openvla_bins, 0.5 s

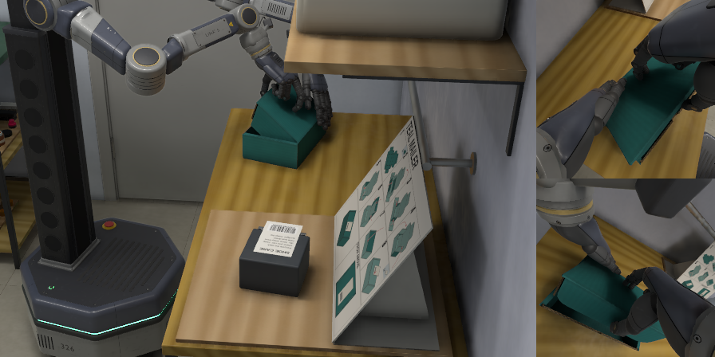R 33 -199 2042, -6 85 52, 91 26 -31, 75, tips 15 1 124, 24 90 126, 6 90 125, -10 40 66, -21 39 59. L 71 -196 2133, -55 72 43, -60 -69 40, 31, tips 56 -104 75, 26 -145 95, 4 -154 102, -18 -145 97, -40 -124 84. Base. Camera 985, 1 -86 -50

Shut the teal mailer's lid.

128 128 128 128 128 128 151 128 131 128 128 128 128 128 128 128 128 128 128 128 128 128 128 128 128 128 128 128 79 128 128 128 128 128 128 128 128 128 128 128 128 128 129 129 128 128 128
